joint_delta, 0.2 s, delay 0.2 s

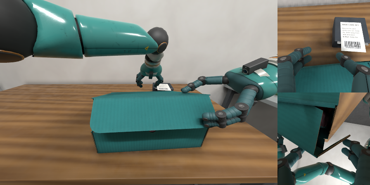R joints 68 82 -80 111 -24 36 -15, 405 -147 959, 6 87 -49, -98 -5 -22, 89, tips 0 -54 146, 12 53 147, -12 52 146. L joints 83 10 -61 54 -144 72 -33, 663 -51 917, 61 1 -79, -7 -100 -6, 59, tips 0 39 145, 12 -38 147, -12 -37 147. Torso joints 484. Base. Head 0 24. Camera 201 0 1074, 91 0 -40, 0 -100 0

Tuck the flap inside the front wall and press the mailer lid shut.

R499499500499500500499501t500500500i500500500m500500500 L480486468469495455514501t500500500i500500500m500500500
